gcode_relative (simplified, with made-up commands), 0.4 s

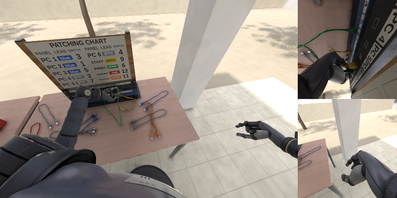R 448 -336 992, 9 64 -77, 99 -14 0, 17, tips 15 25 124, 15 69 126, 6 43 74, -10 40 66, -22 39 60. L 534 405 961, 95 -29 -10, 14 11 98, 2, tips 14 -35 124, 16 -59 126, 6 -45 64, -10 -43 57, -22 -41 52. Base. Head 18 50. Camera 123 24 1462, 61 20 -76, 31 -95 0

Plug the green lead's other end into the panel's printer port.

T2 G91 G1 X-8.5 Y-7.8 Z-1.0 A3.1 B-5.2 C-0.7 S11.1
T2 M100 (thumb) -0.4 9.8 2.1
T2 M100 (index) -1.9 -11.2 1.6
T2 M100 (middle) 0.8 0.5 3.3
T2 M100 (ring) 0.1 0.5 3.3
T2 M100 (little) -0.2 1.1 4.0
